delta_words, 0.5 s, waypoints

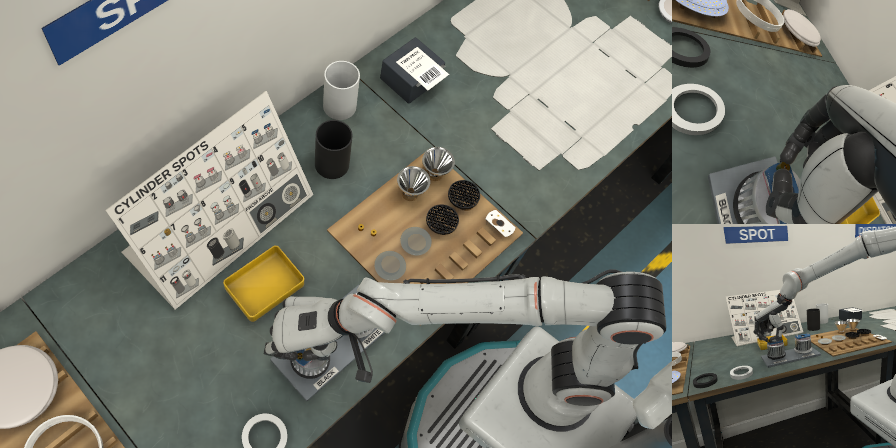R -11 1481 441, 0 100 0, -100 0 4, 0, tips 24 51 154, 26 81 156, 9 63 91, -15 60 81, -31 59 74. Base. Camera 1566, 4 89 45, 100 -4 0

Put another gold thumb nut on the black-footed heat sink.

R right 2 down 2 near 2 cw 27t501503499i501498499m500500500r500500500l501500500 B500500500
